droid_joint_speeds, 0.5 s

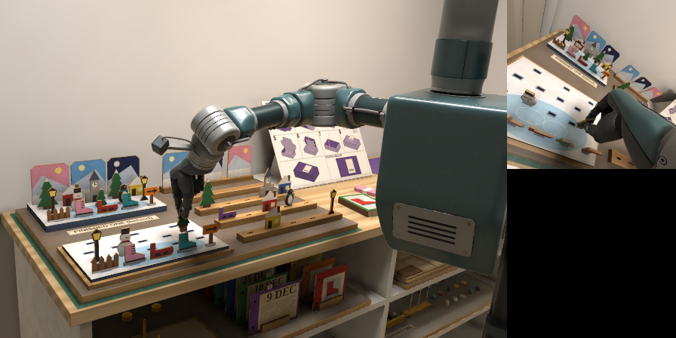R joints 89 24 -96 104 -128 95 -74, 555 -9 906, -1 -1 -100, 90 -43 0, 0, tips 15 39 124, 17 53 126, 7 45 63, -11 43 56, -22 42 51. Torso joints 643. Base. Camera -88 752 1280, 51 -82 -27, -84 -54 6

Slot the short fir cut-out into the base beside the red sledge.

[-0.06, -0.36, -0.02, -0.44, -0.02, -0.08, -0.03, 1.00, 0.000, 0.000, 0.000, 0.000, 0.000, 0.000, 0.000, 0.000, 0.000, 0.000, 0.000, 0.000, 0.000, 0.000, 0.000, 0.000, 0.000, 0.000, 0.000]
